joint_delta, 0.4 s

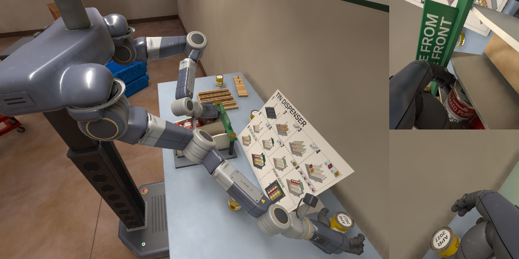R joints -1 49 79 54 -154 37 165, 685 -459 96, 82 36 -44, 40 -91 0, 81, tips 15 -1 125, 23 94 126, 7 95 125, -10 40 66, -22 39 59. L joints 3 81 -120 104 43 -107 100, 402 94 108, 4 57 -82, -100 -1 -6, 50, tips 14 -13 124, 24 -78 125, 7 -77 126, -10 -43 56, -22 -42 51. Torso joints 672. Base. Camera 247 -596 720, 9 71 -69, 98 -17 -5

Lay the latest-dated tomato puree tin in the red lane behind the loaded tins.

R588498473412581566409500t500500500i500500500m500500500r500500500l500500500 L515552525544543489496509t500504500i500496500m500494500r500501501l500501501 B500500500
